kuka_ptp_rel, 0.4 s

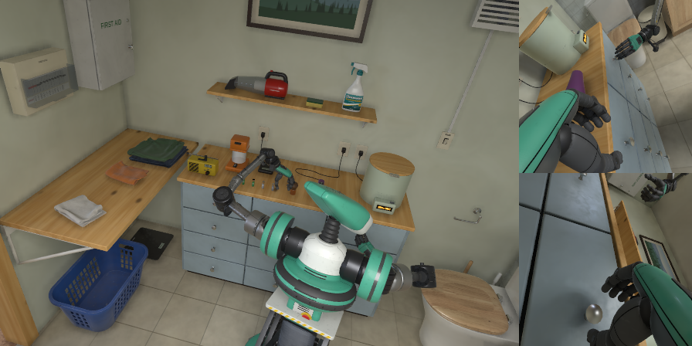R joints 85 41 -120 77 -102 -61 118, 652 -109 743, 97 25 -5, -19 84 50, 55, tips 15 12 124, 21 82 126, 4 82 125, -13 82 122, -28 84 109. L joints 111 83 -71 99 118 -85 -38, 484 350 1004, 1 0 -100, -52 86 0, 44, tips 15 -18 125, 21 -76 125, 4 -76 125, -12 -77 121, -28 -78 109. Torso joints 142. Base. Camera -970 -147 2011, 78 35 -52, 46 -88 10

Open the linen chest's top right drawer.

R: PTP_REL {A1 -0.35, A2 -2.76, A3 0.55, A4 -4.47, A5 -0.13, A6 0.22, A7 2.33}
R: GRIP(49.5)
R: SET_thumb({thumb_x 0.0, thumb_y 3.8, thumb_z 0.0})
R: SET_index({index_x 0.0, index_y -2.6, index_z 0.0})
R: SET_middle({middle_x 0.0, middle_y -2.3, middle_z 0.0})
R: SET_ring({ring_x 0.0, ring_y -2.2, ring_z 0.0})
R: SET_little({little_x 0.4, little_y -1.4, little_z 0.0})
L: GRIP(43.4)
